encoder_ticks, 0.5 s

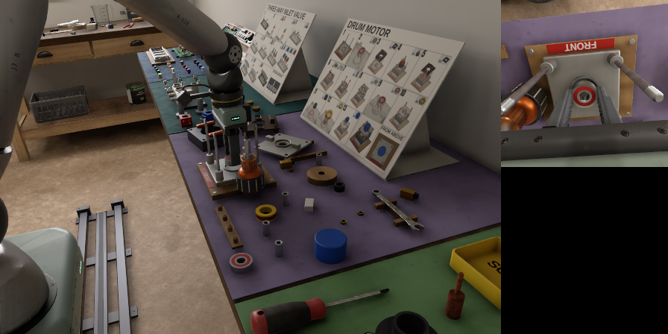R joints -25 25 3 105 -1 51 28, 481 226 52, 0 0 -100, 0 100 0, 33. Torso joints 458. Camera 300 -566 442, 24 86 -46, 95 -30 -7
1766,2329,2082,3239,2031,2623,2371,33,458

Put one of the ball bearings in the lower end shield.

1766,2347,2081,3246,2030,2599,2372,23,457
